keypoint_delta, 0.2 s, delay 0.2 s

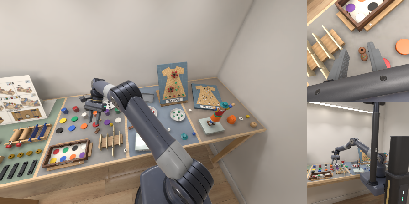R -357 605 389, -19 74 -65, -96 -2 26, 37. Base. Camera 700, 0 74 67, 100 0 0

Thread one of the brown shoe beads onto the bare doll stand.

R488540473512512514511512508 B500500500
